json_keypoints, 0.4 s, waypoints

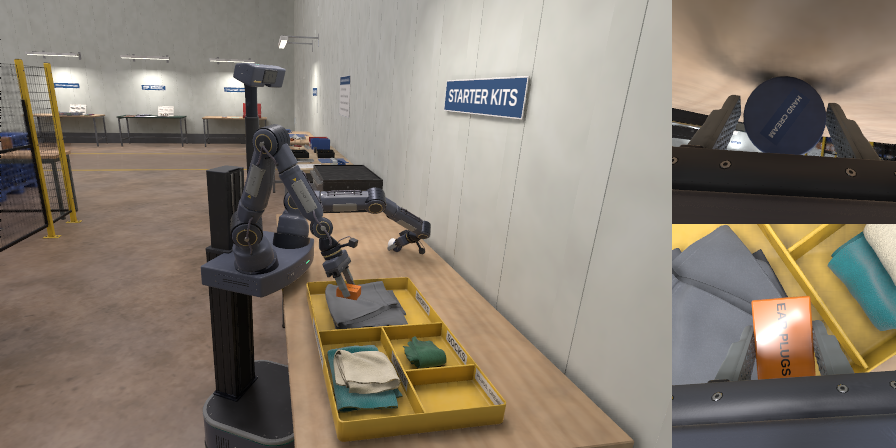R 454 -218 980, 46 0 -89, 0 -100 0, 49. L 425 603 849, -66 44 -61, -49 -87 -10, 79. Base. Camera 844 -1393 1594, -34 89 -30, 93 36 2
{"right": {"points": [399.3, -217.8, 1087.1, 453.9, -183.3, 980.3, 453.9, -252.1, 980.3]}, "left": {"points": [504.2, 549.6, 922.3, 401.2, 560.1, 844.1, 449.6, 645.4, 854.0]}, "base": [0.0, 0.0, 0.000]}

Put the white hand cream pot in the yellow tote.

{"right": {"points": [399.4, -217.9, 1087.0, 454.0, -186.3, 980.2, 454.1, -249.2, 980.2]}, "left": {"points": [504.5, 549.2, 920.4, 403.4, 563.2, 842.7, 447.9, 641.6, 851.6]}, "base": [-0.1, -0.3, 0.000]}
